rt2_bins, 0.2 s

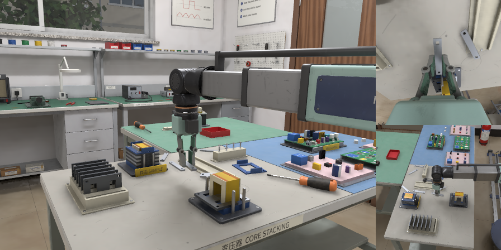R 742 60 76, 0 -4 -100, -15 -99 4, 15. Base. Camera 25 510 343, 83 -52 -19, -53 -85 2

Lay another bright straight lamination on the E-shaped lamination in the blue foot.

0 94 144 141 121 129 135 232 128 128 128
